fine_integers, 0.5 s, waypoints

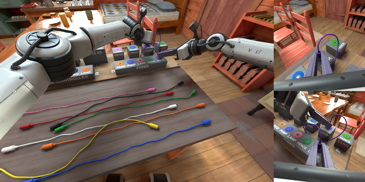R 689 -133 75, 60 62 -51, 72 -69 1, 13. L 801 -61 91, 76 -34 -56, -41 -91 0, 13. Base. Head 0 49. Camera 144 1 380, 66 0 -75, 0 -100 0
68897,-13254,7456,-22433,-9604,-12900,1290,80067,-6062,9050,25555,-5444,13632,1264,0,0,0,15,8499

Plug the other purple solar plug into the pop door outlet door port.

68698,-13455,3656,-23087,-9775,-12018,35,79667,-5863,6050,26226,-5500,12702,0,-4,9,-2,14,8495
